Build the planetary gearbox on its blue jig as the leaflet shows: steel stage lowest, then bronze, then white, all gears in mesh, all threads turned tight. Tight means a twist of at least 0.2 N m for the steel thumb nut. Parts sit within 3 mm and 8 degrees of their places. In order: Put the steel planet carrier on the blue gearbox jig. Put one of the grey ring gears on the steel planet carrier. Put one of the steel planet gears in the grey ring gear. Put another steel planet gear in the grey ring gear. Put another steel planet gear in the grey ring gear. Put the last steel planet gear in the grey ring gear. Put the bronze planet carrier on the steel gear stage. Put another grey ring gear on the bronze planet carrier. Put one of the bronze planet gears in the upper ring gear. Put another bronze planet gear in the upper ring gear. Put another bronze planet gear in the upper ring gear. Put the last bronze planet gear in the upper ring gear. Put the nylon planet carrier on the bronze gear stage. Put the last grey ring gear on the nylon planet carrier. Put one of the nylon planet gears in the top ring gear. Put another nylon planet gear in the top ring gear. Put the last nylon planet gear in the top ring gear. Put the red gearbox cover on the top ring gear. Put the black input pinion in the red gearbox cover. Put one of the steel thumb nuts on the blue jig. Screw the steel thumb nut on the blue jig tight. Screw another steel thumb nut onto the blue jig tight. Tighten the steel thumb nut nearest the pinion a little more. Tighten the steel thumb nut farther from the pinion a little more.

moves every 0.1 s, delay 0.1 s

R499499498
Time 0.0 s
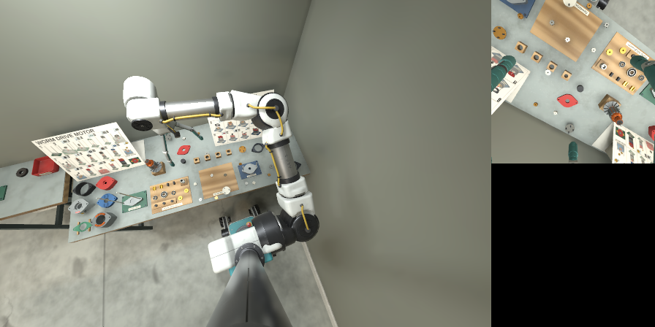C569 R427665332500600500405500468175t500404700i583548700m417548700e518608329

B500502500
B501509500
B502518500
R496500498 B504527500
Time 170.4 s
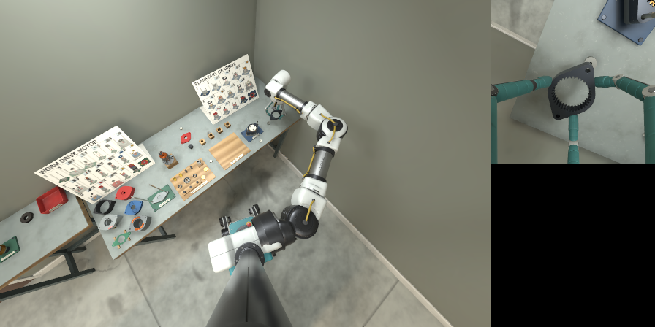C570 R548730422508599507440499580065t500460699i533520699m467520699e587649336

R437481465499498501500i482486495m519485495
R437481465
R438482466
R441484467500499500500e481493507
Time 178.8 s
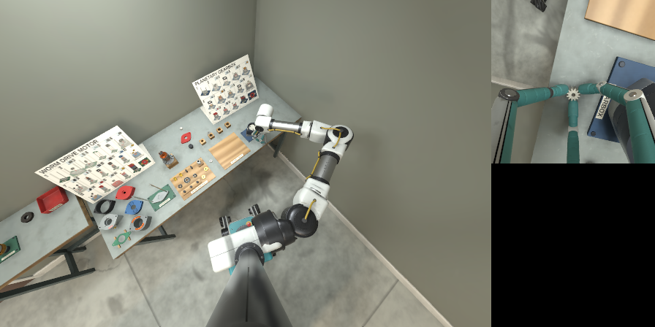C570 R525753385500600500458500591016t500486700i513507699m488507700e596656331

Rm505497498
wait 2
R500493499
R499486499500499500500
R498475500500498500500
R496466502500497500500
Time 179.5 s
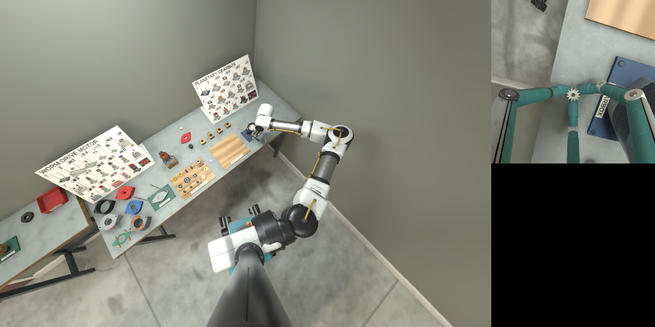C570 R525752385500600500458500591016t500486700i513507699m488507699e596656331

R493461505500496499500
R490460508500496499500
R486464511499496499500e484485509
R482467515499496499500
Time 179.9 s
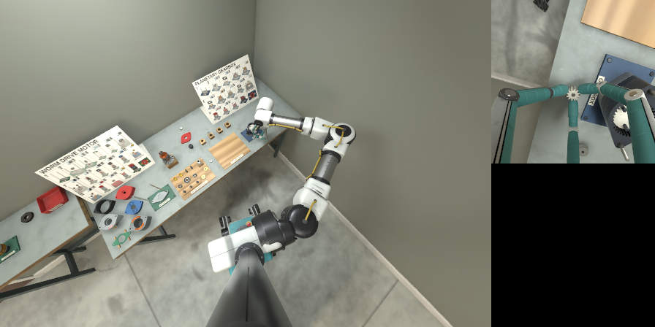C570 R524741387501600500455500589016t500486700i513507699m488507699e595652332

R479473518499496499500
R476478521500496499500
R472483526500495499500
R469488530500495500500
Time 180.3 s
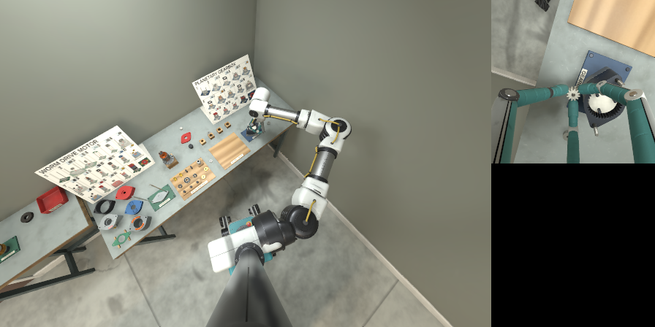C570 R518732392501600499451502587016t500486700i513507699m488507699e588648335

R470494529500496500500
R475501524501497500500
R483507515
R491511507e485504506
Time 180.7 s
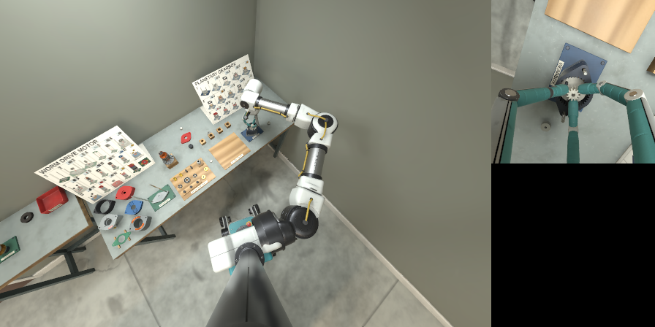C570 R509730402502600499447502585016t500486700i513507699m488507699e576648340

R496509503
hold
hold
hold
